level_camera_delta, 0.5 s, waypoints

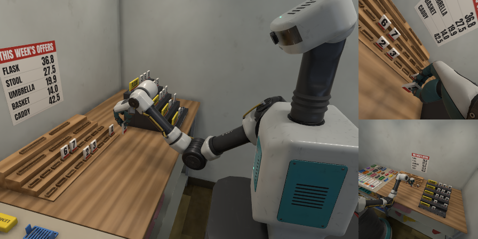R -205 491 907, 0 96 28, -97 -7 23, 3, tips 15 36 124, 24 54 125, 7 55 125, -10 43 56, -22 41 51. Base. Camera 619, 4 44 89, 100 -9 0

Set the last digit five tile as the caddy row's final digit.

R500499499500500500497t501511497i499494497m499494497r500500500l501499501 B463418501
